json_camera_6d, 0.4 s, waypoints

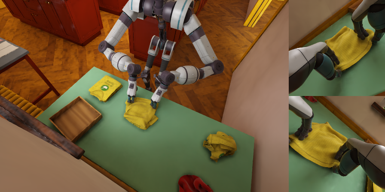R -93 22 1146, -3 59 81, -26 78 -57, 26, tips 22 34 153, 30 81 154, 6 80 154. L 87 64 1121, -3 58 81, 48 -71 52, 24, tips 21 -34 153, 30 -77 154, 6 -79 154. Base. Camera 974, 2 -58 -82
{"right": {"position": [-0.093, 0.022, 1.146], "rotation": [0.965, 0.228, -0.128, -0.260, 0.777, -0.573], "gripper": 0.026, "thumb": [0.022, 0.034, 0.153], "index": [0.030, 0.081, 0.154], "middle": [0.006, 0.080, 0.154]}, "left": {"position": [0.087, 0.064, 1.121], "rotation": [-0.876, -0.408, 0.256, 0.481, -0.705, 0.521], "gripper": 0.024, "thumb": [0.021, -0.034, 0.153], "index": [0.030, -0.077, 0.154], "middle": [0.006, -0.079, 0.154]}, "base": [0.000, 0.000, 0.000]}

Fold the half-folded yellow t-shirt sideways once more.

{"right": {"position": [-0.094, 0.031, 1.143], "rotation": [0.965, 0.228, -0.131, -0.261, 0.779, -0.569], "gripper": 0.015, "thumb": [0.021, 0.040, 0.153], "index": [0.030, 0.075, 0.155], "middle": [0.006, 0.074, 0.154]}, "left": {"position": [0.083, 0.071, 1.120], "rotation": [-0.874, -0.410, 0.263, 0.486, -0.702, 0.521], "gripper": 0.012, "thumb": [0.021, -0.040, 0.153], "index": [0.030, -0.070, 0.154], "middle": [0.006, -0.072, 0.154]}, "base": [0.001, 0.000, 0.000]}
